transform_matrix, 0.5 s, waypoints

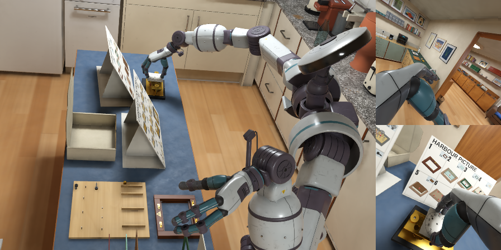R 672 -805 107, 1 1 -100, 99 13 1, 61, tips 20 18 153, 34 96 155, 9 101 154. L 470 636 609, 90 3 -44, -2 -99 -11, 119, tips 21 14 152, 30 -130 154, 6 -130 154. Base. Camera 520 1418 1396, -3 -81 -58, -99 -7 15
right matrix: -0.126 0.992 0.011 0.672 0.992 0.125 0.009 -0.805 0.007 0.012 -1.000 0.107; gripper: 0.061; thumb: 0.020 0.018 0.153; index: 0.034 0.096 0.155; middle: 0.009 0.101 0.154
left matrix: 0.439 -0.019 0.898 0.470 -0.109 -0.993 0.033 0.636 0.892 -0.112 -0.438 0.609; gripper: 0.119; thumb: 0.021 0.014 0.152; index: 0.030 -0.130 0.154; middle: 0.006 -0.130 0.154
base: 0.000 0.000 0.000

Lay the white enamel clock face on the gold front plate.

right matrix: -0.125 0.992 0.013 0.672 0.992 0.125 0.004 -0.806 0.003 0.013 -1.000 0.100; gripper: 0.046; thumb: 0.022 0.029 0.152; index: 0.033 0.090 0.154; middle: 0.009 0.098 0.154
left matrix: 0.438 -0.016 0.899 0.470 -0.109 -0.993 0.036 0.636 0.893 -0.114 -0.436 0.609
